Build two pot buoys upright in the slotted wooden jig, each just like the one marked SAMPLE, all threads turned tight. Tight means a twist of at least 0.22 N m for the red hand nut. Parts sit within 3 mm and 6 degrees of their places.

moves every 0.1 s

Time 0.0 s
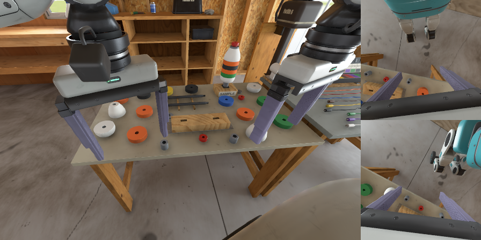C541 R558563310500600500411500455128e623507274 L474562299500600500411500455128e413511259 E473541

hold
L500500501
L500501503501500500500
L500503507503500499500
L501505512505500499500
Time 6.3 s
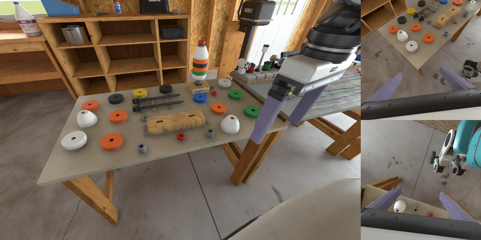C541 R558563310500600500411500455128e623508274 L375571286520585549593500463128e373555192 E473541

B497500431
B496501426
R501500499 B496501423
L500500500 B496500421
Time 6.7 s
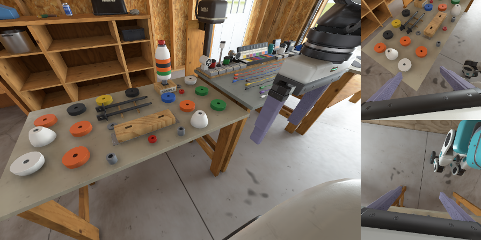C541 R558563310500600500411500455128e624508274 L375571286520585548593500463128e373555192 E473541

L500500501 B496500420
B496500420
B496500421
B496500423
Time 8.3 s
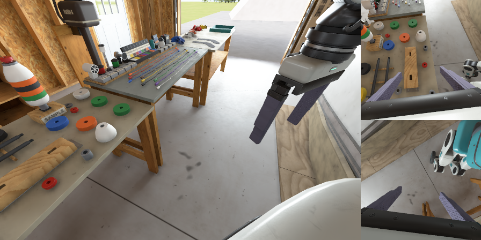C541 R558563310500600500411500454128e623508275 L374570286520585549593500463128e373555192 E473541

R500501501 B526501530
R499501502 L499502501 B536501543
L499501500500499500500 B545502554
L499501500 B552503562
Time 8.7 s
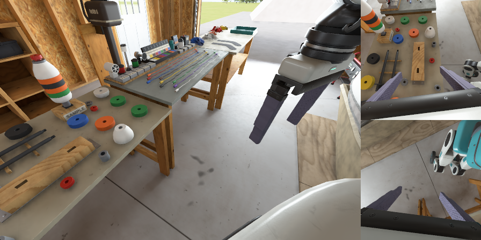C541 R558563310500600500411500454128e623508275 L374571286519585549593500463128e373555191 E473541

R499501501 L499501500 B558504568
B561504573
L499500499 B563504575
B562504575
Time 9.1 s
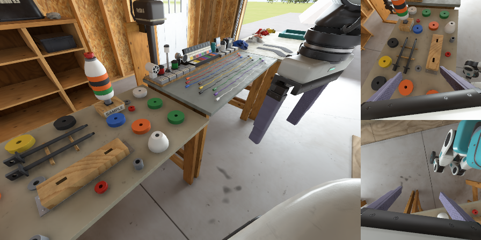C541 R558563310500600500411500455128e623508275 L374571286519585549593500464128e373555191 E473541

B560504572
B555504566
L500500500 B549503558
B541502549
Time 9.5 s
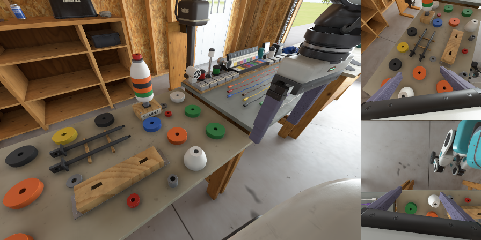C541 R558563310500600500411500455128e623507275 L374571285519585549593500464128e373555190 E473541

B531501538
L501499500 B520501525
R501499498 B510500512
L501499500
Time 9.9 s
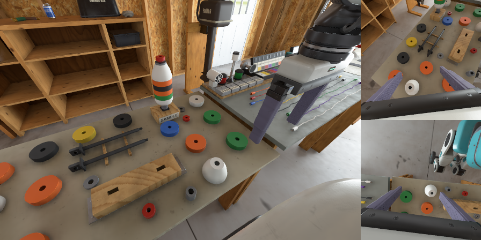C541 R558563310500600500411500455128e623507275 L374571286519585549593500463128e373555191 E473541

R501500499
L501500500
hold
hold
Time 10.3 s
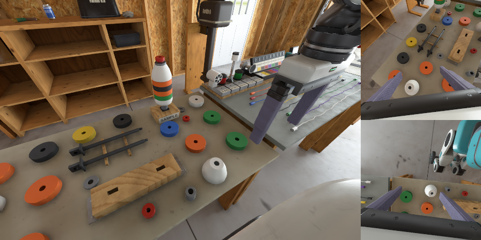C541 R558563310500600500411500455128e623508275 L374571286519585549593500464128e373555191 E473541

hold
hold
E512502
E539507
E569513
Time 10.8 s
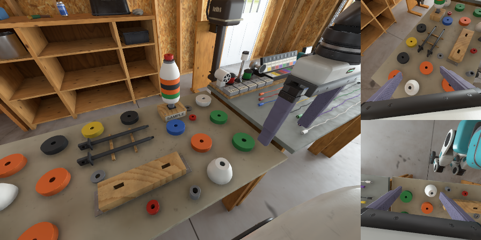C542 R565563305500600500407500463128e627507264 L380570297523585547590500456128e370554203 E478542

E590517
E589517
E567513
hold
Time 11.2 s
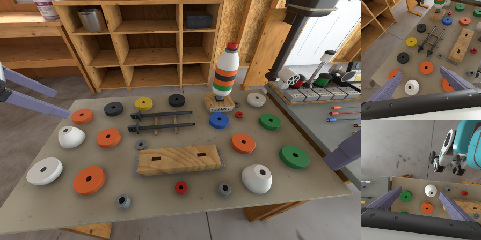C546 R587561279500600500400500496128e632506219 L411569335538585536569500428128e369553249 E498546

hold
hold
hold
hold
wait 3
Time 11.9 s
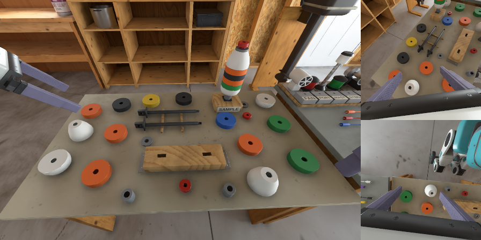C546 R589561276500600500400500500128e631506215 L414569337539585535567500425128e370553254 E500546

R501500503501503501500
R502499507502507502500e503507501
R502499511503512503500e505511503
R503499516504517505500e506514504
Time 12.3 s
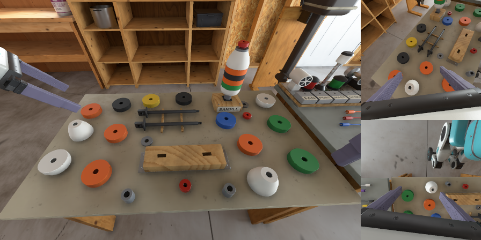C546 R590561280496600504401496513128e632508216 L414569337539585535567500425128e370553254 E500546

R504499520505521506500e508519504
R505500523505524508500e508523507
R506500526504528509500e508525510
R506500529503531511500e508528512
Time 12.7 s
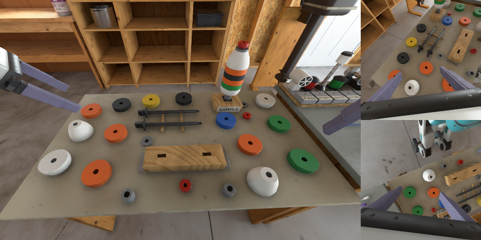C546 R592561290487598513415482549128e636518219 L414569337539585535567500425128e370553254 E500546

R506501531503533513500e507532513
R505503533502535514500e505532517
R504503535500536515500e504530521
R502504536497536516500
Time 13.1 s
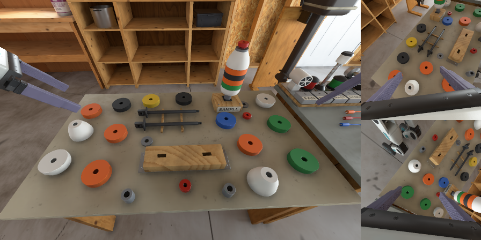C546 R594562305475594524458467584128e638532226 L414569337539585535567500425128e370553254 E500546

R500506536496536516500
R498507535495535516500
R496506534494533516500
R494506533493531515500
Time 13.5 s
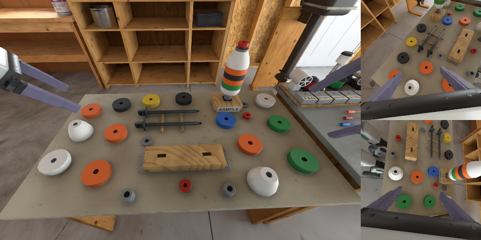C546 R593565320467589531513472595128e636544238 L414569337539585535567500425128e370553254 E500546

R492507532493528514500
R490507529493526513500
R490506525493523512500
R490504522493519510500
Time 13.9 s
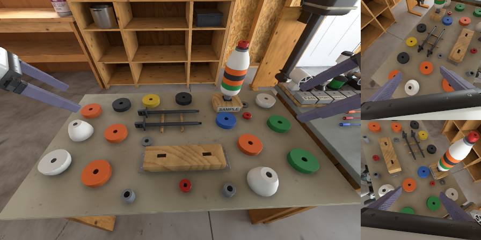C546 R589567332462586534551489585128e633551249 L414569337539585535567500425128e370553254 E500546

R491504519494516508500
R492503515495513506500
R494502510497509504500
R497501506498505502500
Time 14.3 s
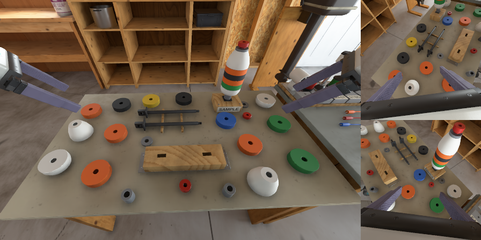C546 R585569338461585534565500576128e629553255 L414569337539585535567500425128e370553254 E500546

R498501502
hold
hold
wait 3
R500500499
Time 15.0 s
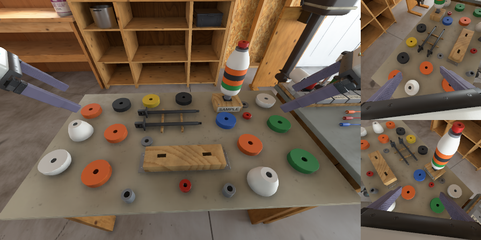C546 R585569338461585534566500575128e629554256 L414569337539585535567500425128e370553254 E500546

hold
hold
hold
R491507501501496501460 L510505504499502503460
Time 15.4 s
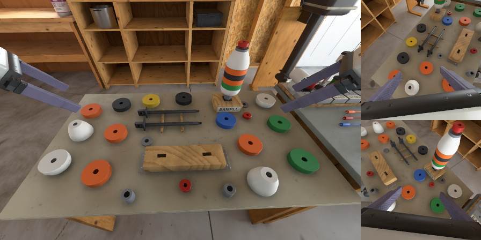C546 R585569338461585534566500575128e629554255 L414569337539585535567500425128e370553254 E500546

R479516502502492503460 L521510508498505506460
R469525499503488504460 L532515512498508509460
R463529493503485505460 L538519514498509512500
R461530484503483505460 L542521516498510513500
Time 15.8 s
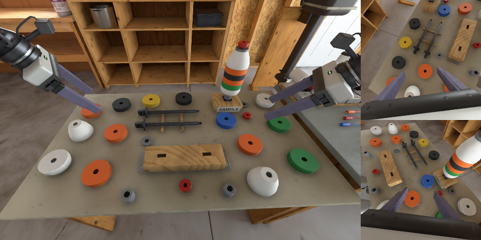C546 R573578337451582530552500585088e628559255 L427575342531591528558506419107e378555267 E500546

R461530475503483505500 L544521518498510513460e532497539
R464528467503485505500 L544521518499510513460e532493535
R468525462502486506500e504512476 L543521517500510514462
R471523458501487505500 L544521518501510514500
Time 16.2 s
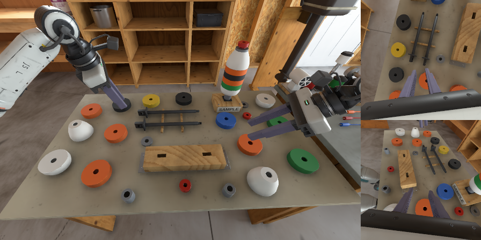C546 R555592321438576519528500596052e629565246 L448586351513597522540515410030e393553283 E500546

R474522455501488504500 L544521519501509513500
R476520453501489504500 L543520519502509513500
R477519452500489504500 L543520519502509513500
R480517452500490504500 L544520519503508513500
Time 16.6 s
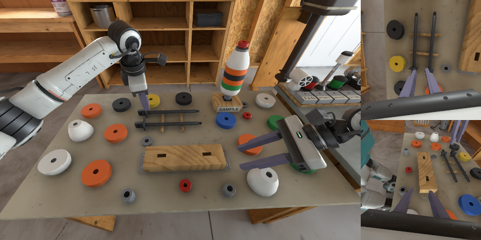C546 R545601300431572509512499599052e632564234 L467595359496597523524523406030e414552295 E500546

R482516454500492504500e505490475 L544520519504508512500
R486513461499493503500 L543519519504508511500
R490509471499495502500 L540518519504507511500
R494505484500497501500 L533515516504506509500
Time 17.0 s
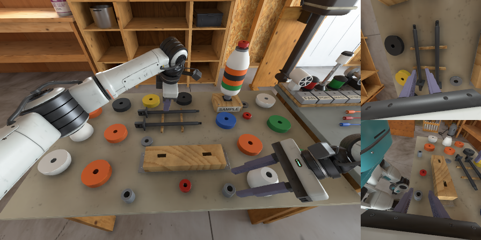C546 R539606285428570503503500600052e634560225 L485603367482594529508531405030e438549300 E500546

L525511512504505506500
L514506507
hold
L500501500500500500500
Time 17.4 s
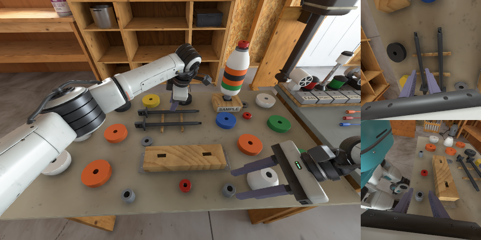C546 R539606285428569502503499600052e635560225 L490605370479592532504533406030e448548300 E500546

L500501500
hold
hold
L497509503
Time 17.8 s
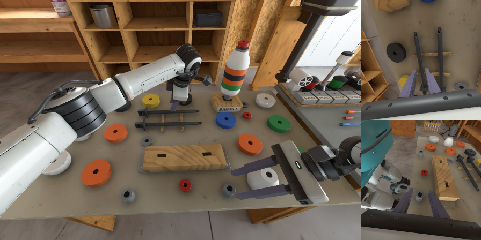C546 R539606285428569502503499600052e635560225 L491605370479592532504533406030e448548300 E500546

L495518506
L494524508
L495525509
L495521508
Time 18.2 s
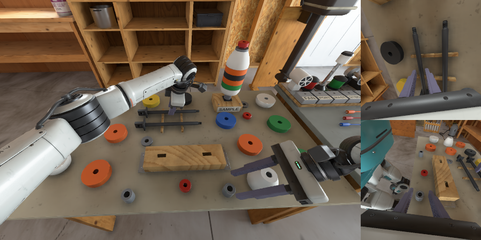C546 R539606285428569502503499600052e634560225 L488615373479593531504533406030e449552299 E500546

L497516505
L498508503
hold
hold
L500500500500500500470
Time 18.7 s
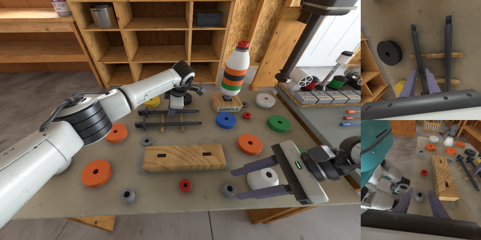C546 R539606285428569502503499600052e635560225 L487618375479592532504533406030e450553299 E500546

hold
hold
hold
hold
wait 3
